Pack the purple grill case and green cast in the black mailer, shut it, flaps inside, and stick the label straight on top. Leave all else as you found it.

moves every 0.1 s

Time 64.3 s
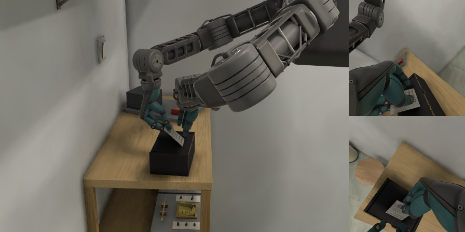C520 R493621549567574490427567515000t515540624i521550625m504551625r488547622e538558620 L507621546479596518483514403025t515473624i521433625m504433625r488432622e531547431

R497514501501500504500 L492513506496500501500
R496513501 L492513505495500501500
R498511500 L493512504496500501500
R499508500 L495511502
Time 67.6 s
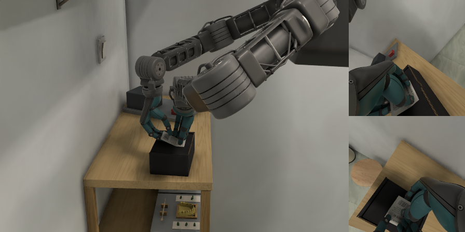C520 R493627550565575490426566515014t515533624i521562625m504562625r488561622e539560620 L504630548476597500483495402025t515474625i521434625m504433625r488432622e524555440

Li500497502
R499500500
R495495500500499500500m499501501 Li501496502
R490490501t500493500i500507500m499509501r500507500
R482481505500499501500t500481500i500520500m500518500r500517500 Li501495501
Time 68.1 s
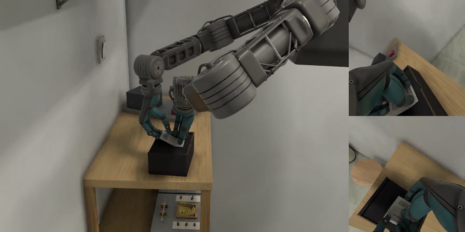C520 R491625550565575491426566515017t515531624i521563625m504564626r488563622e538559619 L504630548476597500483495402025t515474625i521434626m504433625r488432622e524554440

R478476510500498502500t500471500i500533499m500528500r500523501e491479501 L500503499
R481476522500494503500t500472500i499537497r500527500e492475515 L501498499
R486479535501491505500i499530495m500516500r500519499e497480528 L502494501501500500500
R490481540501490506500i499518495e502487534 L504493509511500498500i500498500
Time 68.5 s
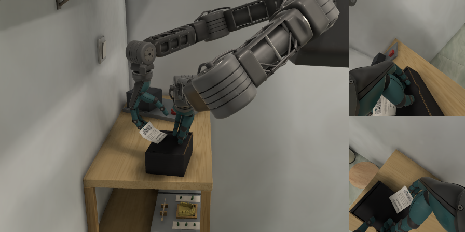C520 R483616559562579496422562509083t515500625i520604623m504593626r487593622e535550624 L504628548476597500483496402027t515474625i521430627m504433625r488432622e525554440

R491483537500490506500i500507498e504490533 L504496514519500497500i500502499
R493488529500491504500i500499500r500501500 L502504509515500498500
R495491521501494503500i500495502 L501509503507500499500i500502499
R497495511500497501500i501492503 L500507500
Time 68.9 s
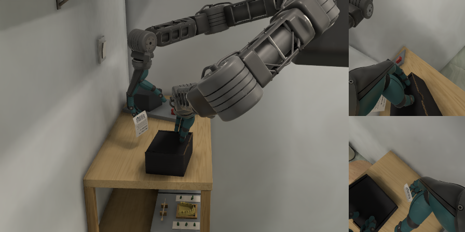C520 R480610572556583504417556500090t515497624i520609622m504596626r487597621e537547635 L505629552479596519483515403026t515474625i521432625m504433625r488432622e527555438

R499499504500499500500i501492503 L500502500
Ri501492502 L500498500
Ri500493502 L498493500
Ri500494501 L487492502
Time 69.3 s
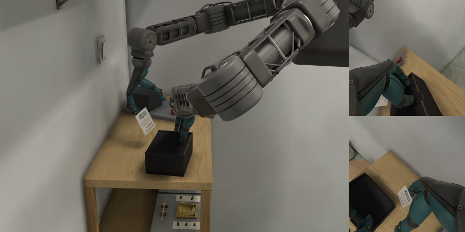C520 R480610573556583504417556499085t515497624i521599625m504596626r487597622e537547636 L505628552479596519483515403026t515474624i521432625m504433625r488432622e527554438

L478497504
Ri500497500 L482505504
Ri500499500 L494509502
L501508499
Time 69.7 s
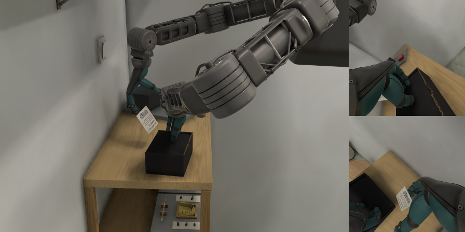C520 R479610573556583504417556499083t515497624i521594625m504596626r487597622e537547636 L498628554479596519483515403026t515474625i521432625m504433625r488432622e524554440

L500503499
Ri500501500 L500498499
L500493499499500500500
Ri500501500 L497494491496500501500
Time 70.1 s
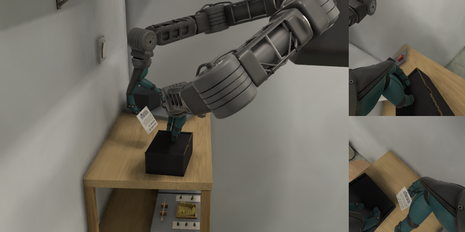C520 R480610573556583504417556499083t515497624i521595625m504596626r487597622e537547636 L498628553479596518483515403026t515474624i521432625m504433625r488432622e525554440

Ri500501500 L494499484493500501500
Ri500501500 L496506488495500501500
L499510496497500501500
L501508501492500501500
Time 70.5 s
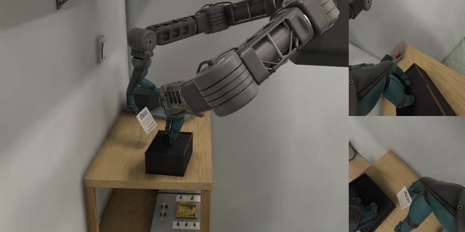C520 R480610573556583504417556499084t515497624i521596625m504596626r487597622e537547636 L497629548477597512483508402026t515474624i521432625m504433625r488432622e525553439

L501503503486500502500
L500497503489500502500
L498493500
L487493501
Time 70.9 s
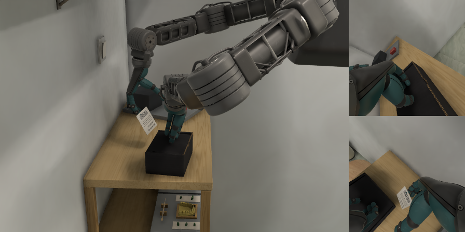C520 R480610573556583504417556499084t515497624i521596625m504596626r487597622e537547636 L497629549475597498483494402025t515474624i521433625m504433625r488432622e522554442

L478497503
L482504504
L494509502502500499500e497500504
L501508499508500498500
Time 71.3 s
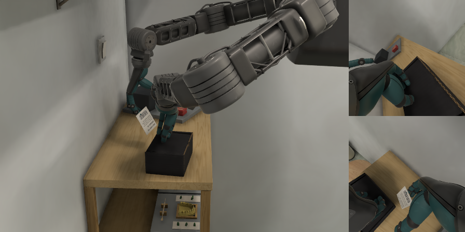C520 R480610573556583504417556499084t515497624i521596625m504596626r487597622e537547636 L490629550476597500483495402025t515474625i521434625m504433625r488432622e520553445

L500503496513500498500
L500498496510500499500i500498501
L500494500505500499500
L503493510505500499500
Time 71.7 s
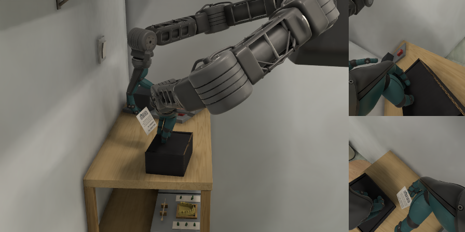C520 R480610573556583504417556499084t515497624i521596625m504596626r487597622e537547636 L491628550478597512483508402026t515473624i521432626m504433625r488432622e523552441

L505496516507500499500
L505503512
Ri499500500 L502509504502500500500
L500508500
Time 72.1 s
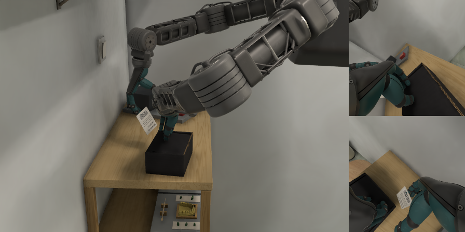C520 R480610573556583504417556499084t515497624i521596625m504596626r487597622e537547636 L492629554479596518483515403026t515473624i521432626m504433625r488432622e523555442

L500503499
L500497500
L500491500t500508501i500494500m500494501r500494500
Ri501500500 L500483496t500520500i500482500m500483501r500488500
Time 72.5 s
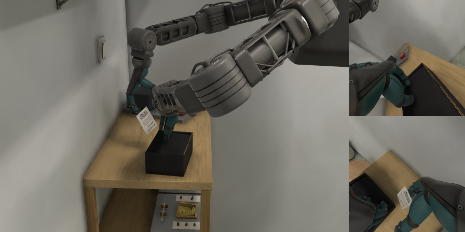C520 R480610573556583504417556499084t515497624i520596625m504596626r487597622e537547636 L492627554479596518483515403028t515475625i521431626m504432625r488431622e523554442

L501478490500499500500t500528500i500473500m500476501r500479501
L503474478499497499500r500483501
L504473466497496499500m500487499r500484499
L505474456496494499500t500503499
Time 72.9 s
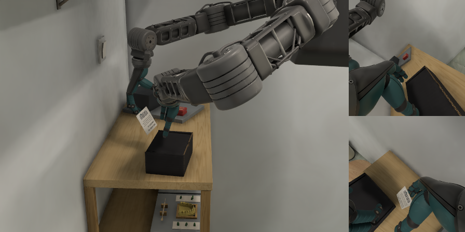C520 R480610573556583504417556499084t515497624i521596625m504596626r487597622e537547636 L493618548478596517486514402078t515501625i521405626m504409626r488411623e527547434

L505478452495493499500
L505480452495492498500
L504481456495493498500
L504485465496494499500
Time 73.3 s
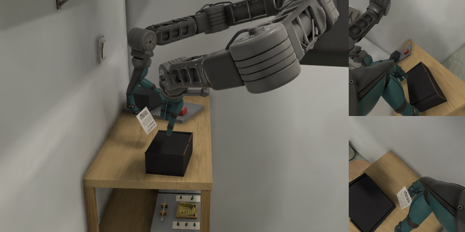C520 R480610573556583504417556499084t515497624i521596625m504596626r487597622e537547636 L495608525479597507497507400082t515502624i521404626m504404625r488403621e541535421

L503490475497496499500
L501495487498498499500
L500498496
hold
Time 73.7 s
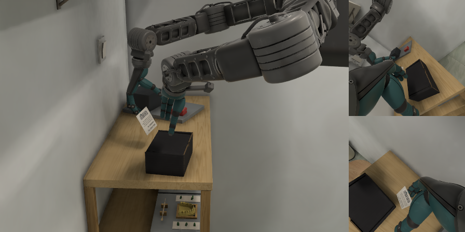C520 R480610573556583504417556499084t515497624i521596625m504596626r487597622e537547636 L496605518480598504501504400083t515502624i521404626m504404625r488403621e546531418

L500500500
hold
hold
R500498499t500505500m500496500r500495500 L500501501t500492500i500505500m500506500r500507500
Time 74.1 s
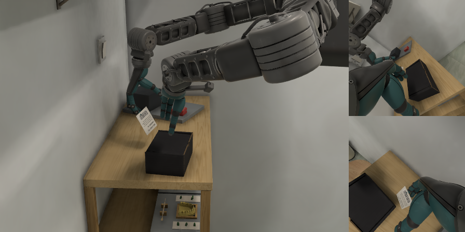C520 R480610573556583504417556499084t515497624i521596625m504596626r487597622e537547636 L496605518480598504501504400083t515502624i521404626m504404625r488403621e546531418

R501497498500501499500 L501501502t500486500i500511500m500512500r500513500
R501497498t500505500m500496500r500495500 L502502503500501500500t500487500i500511500m500512500r500513500
R501497498499501499500t500504500m500496500r500495500 L502502504501501500500t500488500i500511500m500512500r500512500
R501495497499502499500t500504500m500496500r500495500 L502503505501501500500t500489500i500511500m500512500r500512500
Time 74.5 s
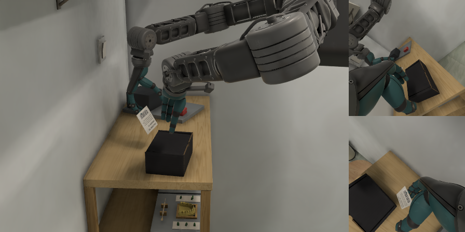C520 R480609572557582503418557499075t515503624i521596625m504591626r488590621e537546636 L496606520480598504500504400055t515488624i521417626m504418625r488418621e546532419

R501494496500502498500t500504500m500495500r500495500 L503503506501501500500t500490500i500512500m500512500r500512500
R501494496500502498500t500504500m500495500r500495500 L504503507501502500500t500491500i500512500m500511500r500510500
R501494495499502498500t500504500m500495500r500495500 L504503507501502500500t500493500i500506500m500505500r500505500
R502493495499503498500t500504500m500495500r500495500 L504503508501502500500t500498500i500504500m500504500r500503500
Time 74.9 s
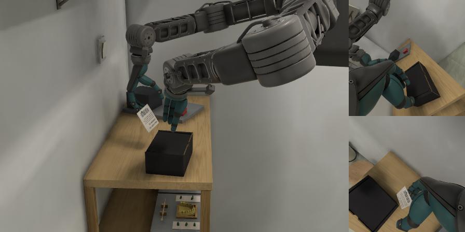C520 R481606570559581501419559502067t515508624i521596625m504585626r488584621e536546634 L498607522480598506498506400030t515476624i521431626m504431625r488431621e544533420

R503493493500503497500t500504500m500495500r500495500 L504504508501502501500t500498500
R503495491500503497500t500504500m500494499r500495500 L505504509501503501500t500497499i500505499
R504497489499503497500t500504500m500494499r500495500 L506504510502503500500t500499500i500501500
R504500489499504497500t500504500m500494500r500495500 L505505511502503500500
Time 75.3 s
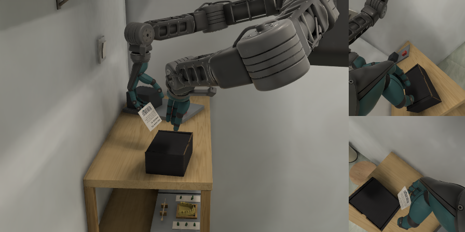C520 R482604566562578498422562505059t515513624i521596625m504578625r488577622e535545632 L500608526479597509494507400024t515473624i521434625m504433625r488432621e542535421

R505502489499504497500t500503500m500495500r500495500 L505505511502503500500
R505503488499503497500t500503500m500495500r500495500 L506505511501503501500
R505503488500502498500t500503500m500495500r500495500 L506505511501503501500
R505503488500503498500t500504500m500495500r500495500 L506505511502503500500
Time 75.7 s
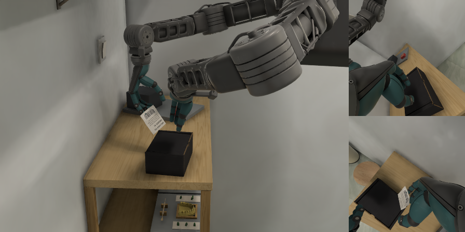C520 R484605561565576494425566508052t515517624i521596625m504571625r488571622e535547628 L502611531479597511490509401026t515474624i521433626m504433625r488432621e539538423

R505503488499503498500m500495500r500495500 L505505511502503500500e492503505
R505504488499502497500t500504500m500495500r500495500 L505505511502503500500
R504504489500502498500t500504500m500495500r500495500 L504504511502502501500
R504503490500503498500t500504500m500495500r500495500 L505505509501502500500
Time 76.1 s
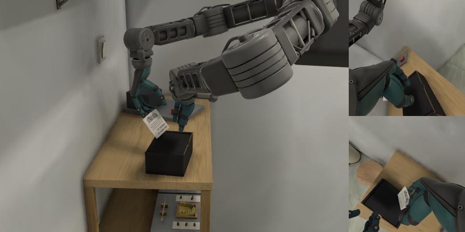C520 R486606556568573491428568510045t515521625i521596625m504565625r488565622e535548625 L504613536479597515486512402026t515474624i521433626m504433625r488432621e536540425

R504503491499503498500t500504500m500495500r500495500e499499495 L506504509501503500500
R503502492499502498500t500504500m500495500r500495500e499498495 L504504508
R503502492500501499500t500504500m500495500r500495500e498496495 L503503508501502501500
R503502492500502499500t500504500m500495500r500495500e498495496 L503503507
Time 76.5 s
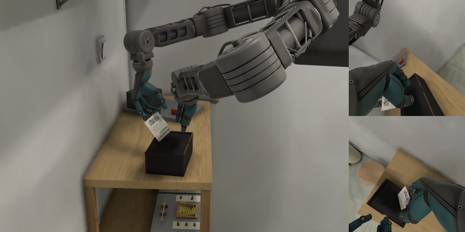C520 R488607553569571489430570512037t515526625i521596625m504559625r488558622e534547622 L506614540479596517482513402026t515474624i521433626m504433625r488432621e534542427

R502502494500502499500t500504500m500495500r500495500e498495496 L503503506501502500500
R502501495499501499500t500505500m500495500r500495500e499498497 L503502505
R502502496499501499500t500504500m500495500r500496500 L502502504501501500500
R502501496t500504500r500497500 L502502503
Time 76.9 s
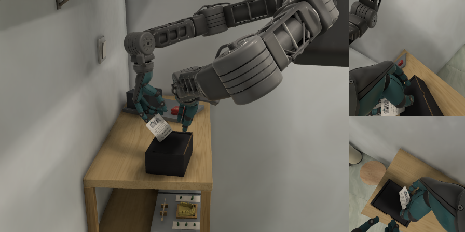C520 R489608550570570487431571513028t515531625i521596625m504553626r488552622e534546621 L507615542479596518480514403026t515474624i521433626m504433625r488432621e533543428

R502501497500501499500t500504500 L502502503501501500500
R501500498t500505500
Rt500505500
Rt500505500
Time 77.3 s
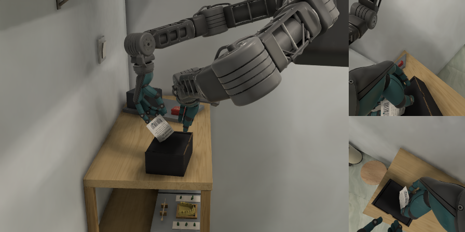C520 R489608549571569486432572514023t515535625i521596625m504551626r488551622e534547620 L508616543480596519479515403026t515474624i521433626m504433625r488432621e533544429

Rt500505500
Rt500505500
Rt500501499i500499500m500499499r500510500
Rt500504498i500497501m500498499r500517500
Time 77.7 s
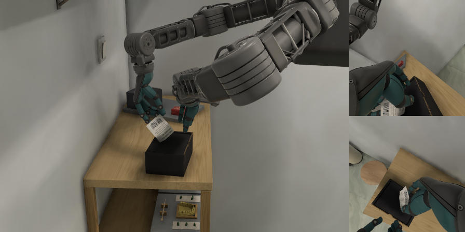C520 R489608549571569486432572514017t516541625i521596625m504551625r488553622e534547620 L508616543480596519479515403026t515474624i521433626m504433625r488432621e533544429

Rt500508497i500494501m500497499
Rt501511495i500492500m500496498
Ri500494500
R500499500499499500500t500501500i500499500m500499500r500499500 L500500500500501500500
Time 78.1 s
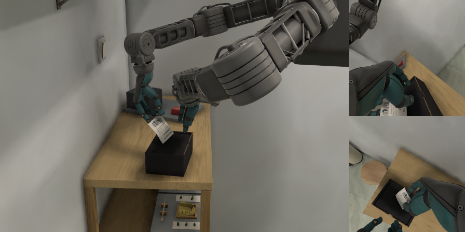C520 R489608549571570486432572513003t516549621i521588626m504547624r488568622e534547620 L508616543480596519479515403026t515474624i521433626m504433625r488432621e533544429

R499493501496496500500t499495502i500503500r500499500 L500500500500505500500
R499490502492492500500 L501500499500509500500
R501491505488487499500t499497501 L502500498500514500500
R506496506486484499500t499500500i500499500 L503500498500518500500
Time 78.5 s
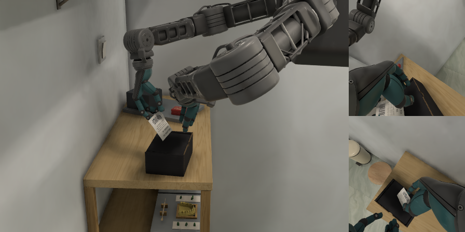C520 R489604550572568487431573498006t517548622i521590626m504547624r488567622e534547624 L508616542482596521468515407026t515474624i521433626m504433625r488432621e532544429

R509501506486484499500t499502499i500498500m500500499 L502500499501519500500
R506503504491491499500t500503499i500497500m500499499 L501500500501512500500
Rt500504498i500497500
R500500500499500500500t500501500i500499500
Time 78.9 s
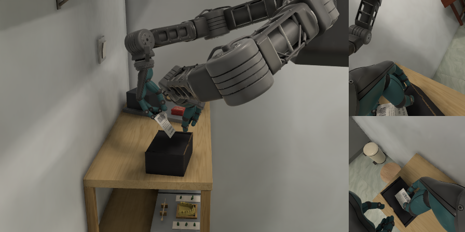C520 R492605552575565488434572479002t516550621i521588626m504547623r488567622e536550628 L509616542486596525452516414026t515474624i521433626m504433625r488432621e530545431

R500500500t500501500
L500500500
R501501501499498500500 L500500500500502500500
R503502502496495500500r500499500 L501500499500505500500
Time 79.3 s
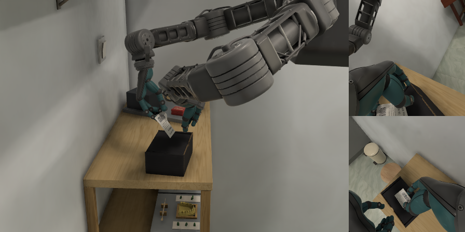C520 R492605552575565488434571477001t517551621i521588626m504546623r488567622e536551628 L509616542486596525451515414026t515474624i521433626m504433625r488432621e530545431

R506504504492491500500 L501500500501508499500
R509506506488487499500 L501500500501509500500
R510506507486486499500 L501500500501508500500
R508505505488488499500
